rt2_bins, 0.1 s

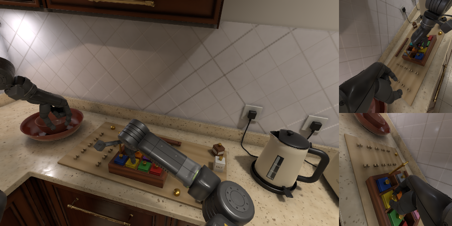R 508 14 88, 8 -9 -99, 82 58 1, 4, tips 16 33 124, 16 59 126, 6 45 62, -10 43 56, -22 42 51. L 443 261 223, 0 0 -100, -87 50 0, 14, tips 15 -26 124, 15 -68 125, 7 -43 74, -10 -40 66, -22 -39 59. Base. Camera 46 -227 588, 85 20 -49, 28 -96 8

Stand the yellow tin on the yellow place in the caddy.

0 129 127 136 128 128 128 238 128 127 128 128 129 128 128 128 128 128 128 128 128 128 128 128 128 128 128 128 128 216 128 128 128 128 128 128 128 128 128 128 128 128 128 128 128 128 128 128
